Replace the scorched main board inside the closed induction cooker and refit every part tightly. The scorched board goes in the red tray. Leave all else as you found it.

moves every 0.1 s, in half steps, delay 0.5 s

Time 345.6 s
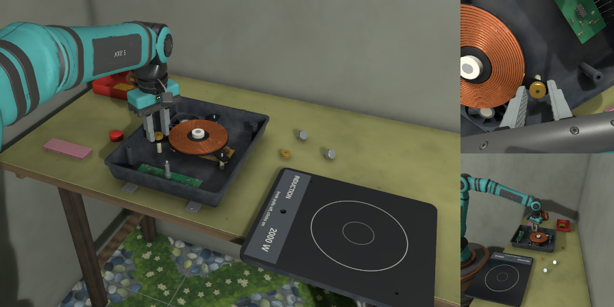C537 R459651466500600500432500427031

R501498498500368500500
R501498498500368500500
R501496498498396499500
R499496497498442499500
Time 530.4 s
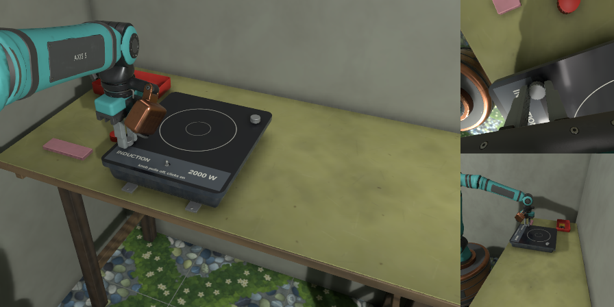C537 R444646452500600500547500588023

hold
hold
R500498496
R500490496
R499472497
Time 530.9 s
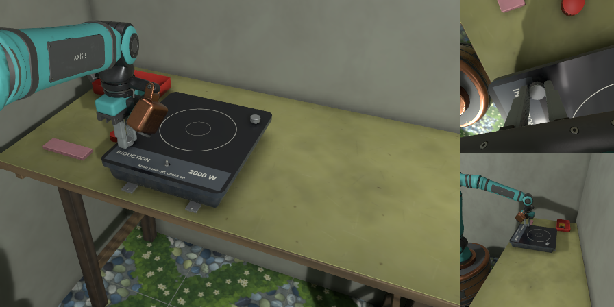C537 R444646452500600500543500590023

R495458507
R487458521500494500500
R476470544502486501500
R462482569500476500500
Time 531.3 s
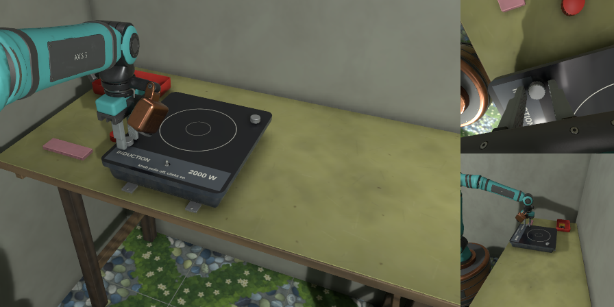C537 R444646452500600499542500591034

R452492588500468500514
R445502599500462500500
R449520596502460501500
R455544581502464501500
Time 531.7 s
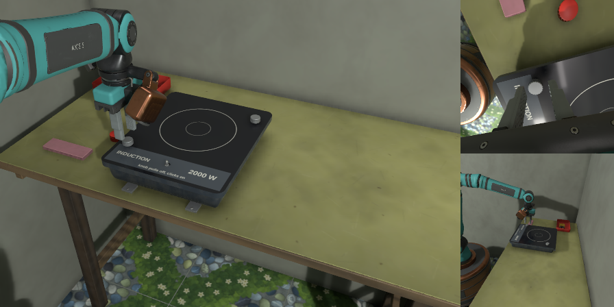C537 R442639456500600500539500592034

R467560560502470501500
R480564533502480501500
R492550514
R497528501502496501500
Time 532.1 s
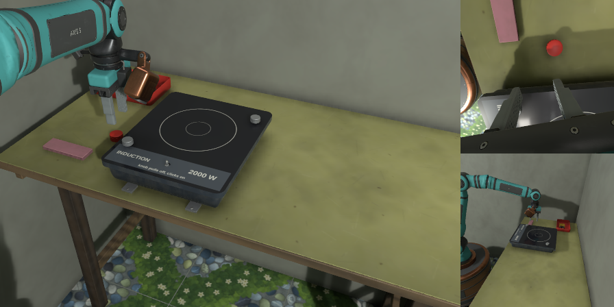C537 R433640473500600499518501598048

hold
hold
hold
R501514498
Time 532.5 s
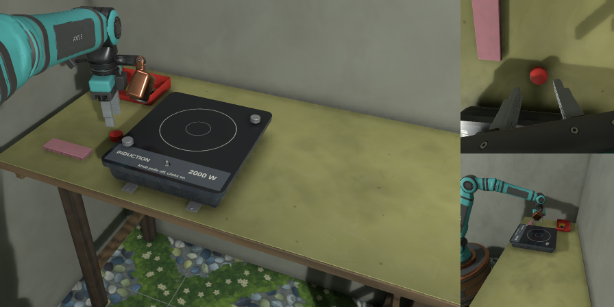C537 R429651481500600500504500600048

R502532501
R502544501
R500542500
R499532497
R500524496
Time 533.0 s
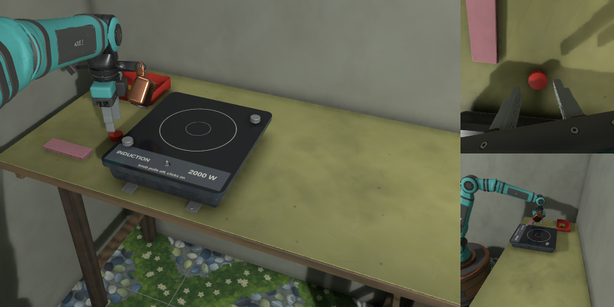C537 R429652481500600500503500600048

R501512498
R501504498
hold
hold
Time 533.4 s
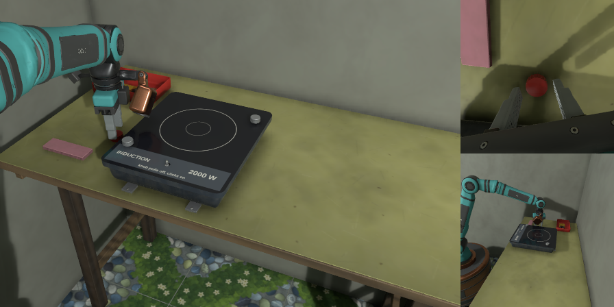C537 R429659482500600500503500600048

hold
hold
hold
hold
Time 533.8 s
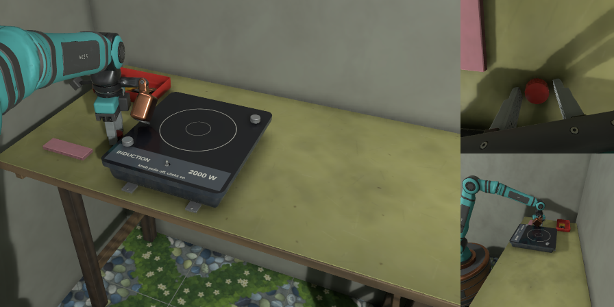C537 R429663482500600500503500600048

hold
R498496499500500500460
R498496499500500500460
R499496497500500500460
R501496498500500500490
R501486498500500500490
R501470498500500500490
R501442496500496500500
R503414493500488500500
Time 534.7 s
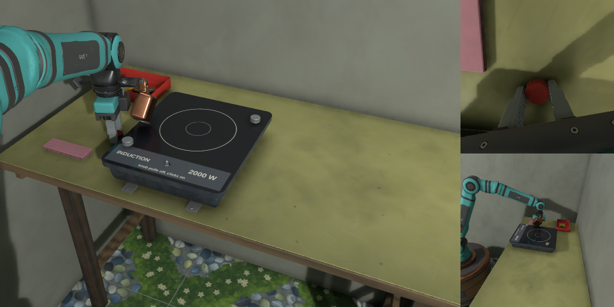C537 R429663482500600500503500600033

R512396481500472500500
R528392462500456500500
R548408439500444500500
R565438423500438500500
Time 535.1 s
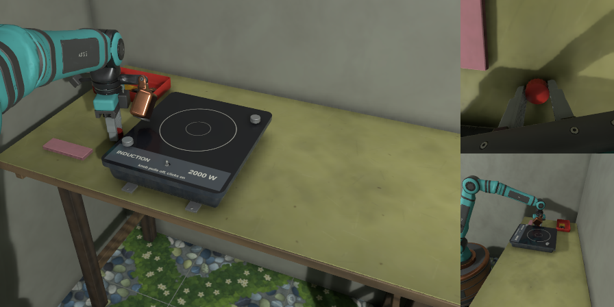C537 R429658482500600500503500600033

R572466412500436500500
R573486409500436500500
R573494409500434500500
R573498409501434498500
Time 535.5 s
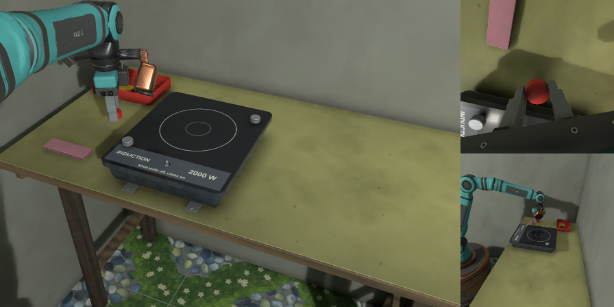C537 R432643478500600500484500599033

R577498406501434498500
R580498403501436498500
R579502405500442500500
R572508412500452500500
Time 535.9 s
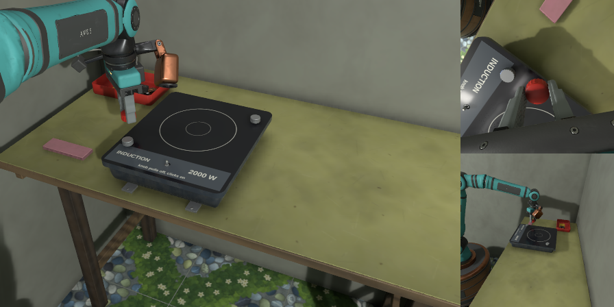C537 R446637461499600500443500582033

R556516430498464499500
R536524454499478497500
R518522477
R506512491500496500500
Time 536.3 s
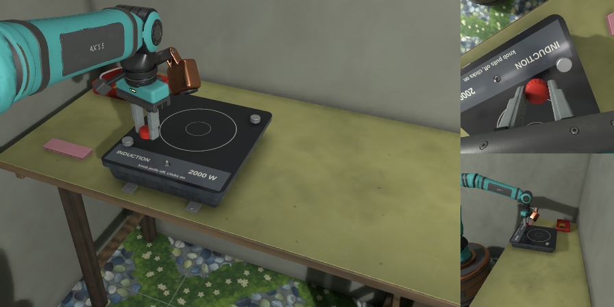C537 R458637446500600500418500557033

hold
hold
hold
R499500497
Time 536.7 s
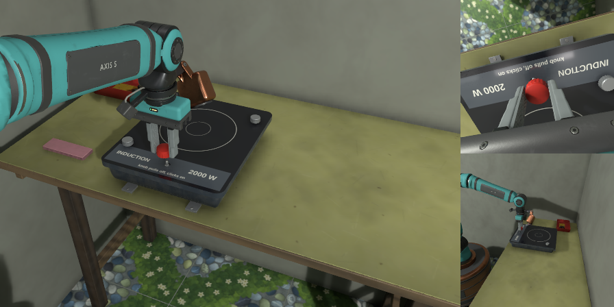C537 R468641435500600500408500538033

R500504496
R500510496
R500510496
R499512497
R501510498
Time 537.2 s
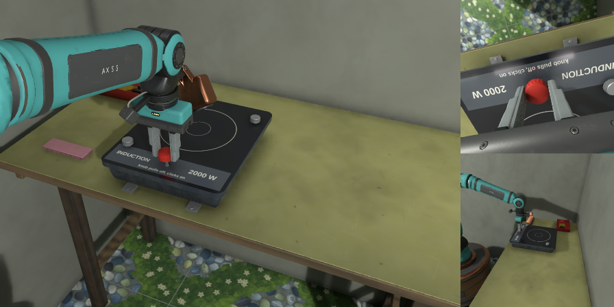C537 R468642434500600500407500538033

R501512498
R501512498
R499512497
R499512497
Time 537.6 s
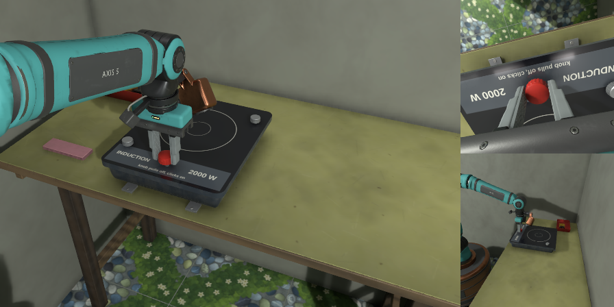C537 R468644434500600500407500538033

R499516497
R499522497500500500500
hold
hold
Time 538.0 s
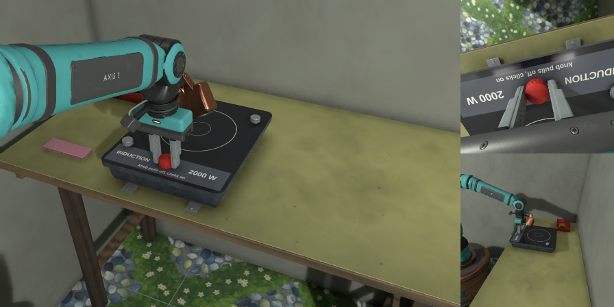C537 R468646434500600500407500538033

R501498498
hold
hold
hold
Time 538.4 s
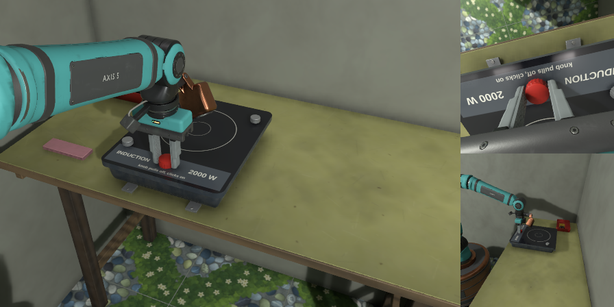C537 R468646434500600501407500538033

hold
hold
R499498497
R499498497500500500510
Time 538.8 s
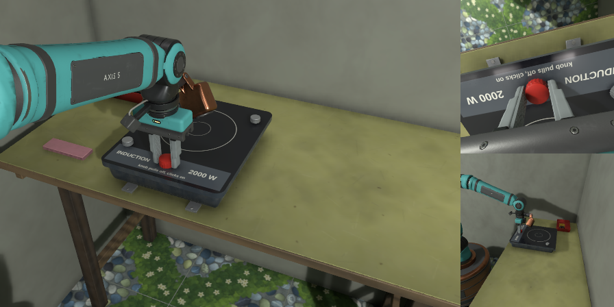C537 R468646434500600500407500538033

R499500497500500500508
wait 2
R499494497
R499486497
R499476497
R499470497
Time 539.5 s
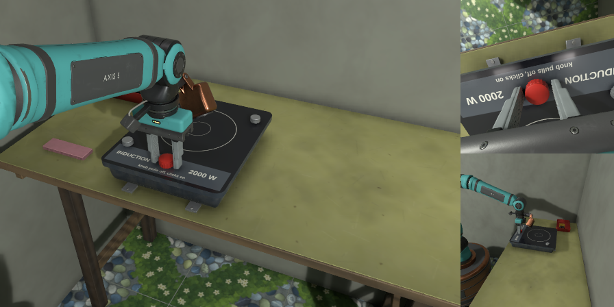C537 R468646434500600500407500538041

R501470498
R501480498
hold
hold
